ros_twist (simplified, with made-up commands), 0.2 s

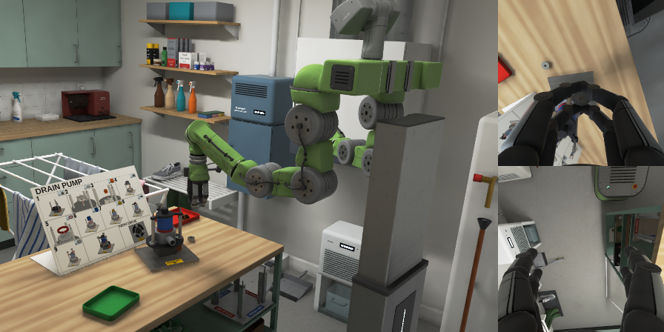R 465 -394 210, 0 0 -100, 0 100 0, 126, tips 18 -74 147, 18 74 147, -18 74 147, -18 -74 147. L 517 225 202, 0 -1 -100, -91 41 0, 0, tips 20 3 145, 18 -3 145, -18 -2 146, -18 3 146. Base. Camera -624 1213 759, 65 -71 -26, -73 -68 5

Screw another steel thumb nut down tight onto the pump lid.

right_twist: {linear: {x: 0.000, y: 0.000, z: 0.000}, angular: {x: 0.00, y: 0.00, z: 0.00}}
right_gripper: {position: 0.126}
right_thumb: {thumb_x: 0.000, thumb_y: 0.000, thumb_z: 0.000}
right_index: {index_x: 0.000, index_y: 0.000, index_z: 0.000}
right_middle: {middle_x: 0.000, middle_y: 0.000, middle_z: 0.000}
right_ring: {ring_x: 0.000, ring_y: 0.000, ring_z: 0.000}
left_twist: {linear: {x: 0.102, y: 0.188, z: 0.026}, angular: {x: 0.02, y: -0.02, z: 1.85}}
left_gripper: {position: 0.000}
left_thumb: {thumb_x: 0.000, thumb_y: 0.000, thumb_z: 0.000}
left_index: {index_x: 0.000, index_y: 0.000, index_z: 0.000}
left_middle: {middle_x: 0.000, middle_y: 0.000, middle_z: 0.000}
left_ring: {ring_x: 0.000, ring_y: 0.000, ring_z: 0.000}
cmd_vel: {linear: {x: 0.000, y: 0.000}, angular: {z: 0.00}}
